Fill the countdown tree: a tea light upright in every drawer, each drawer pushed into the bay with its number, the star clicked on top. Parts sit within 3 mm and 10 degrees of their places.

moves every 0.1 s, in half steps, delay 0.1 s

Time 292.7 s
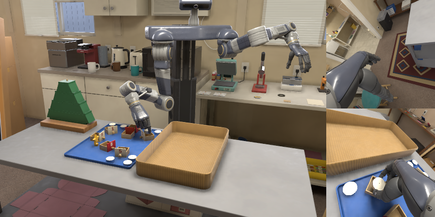C519 R475646592524597509537500407020t515522625i515570625m506544566r490541559l478541554e497630659 L679575645500600500468500595096t515512623i521394624m504394625r487393622l472396602e616531624

R499506498
R499502498
hold
Rt501505499i500495499
Rt500502500i500498500
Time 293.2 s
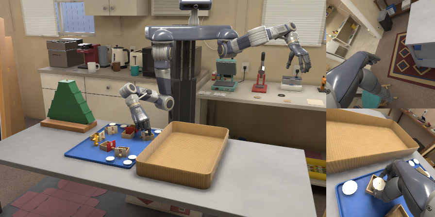C519 R475648592524597509537500407020t515522625i515570625m506544566r490541559l478541554e497630661 L679575645500600500468500595096t515512623i521394624m504394625r487393622l472396602e616531624

Rt500499500i500501500
Rt500498500i501502500
Rt500497500i500503500
Rt500496500i500504500
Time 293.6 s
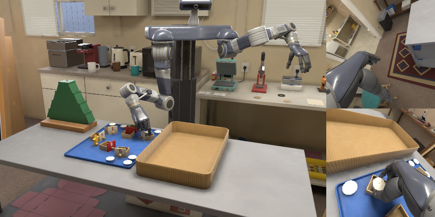C519 R475648592524597509537500407023t515520625i515571625m506544566r490541559l478541554e497630661 L679575645500600500468500595096t515512623i521394624m504394625r487393622l472396602e616531624

Rt500490500i500511500m500500504r500500502l500499502
Ri500511500m500500506r500499505l501498503
Rm500500506
Rm500500504r500500504l501499503
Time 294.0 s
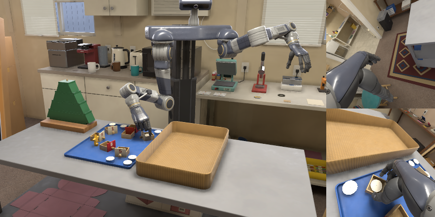C519 R475648592524597509537500407036t515512625i515581625m506544570r490541561l478540555e497630661 L679575645500600500468500595096t515512623i521394624m504394625r487393622l472396602e616531624

Rr500500502
Rr500500502
R499502498501500498500m500500501l500500501
R495502495504500491500
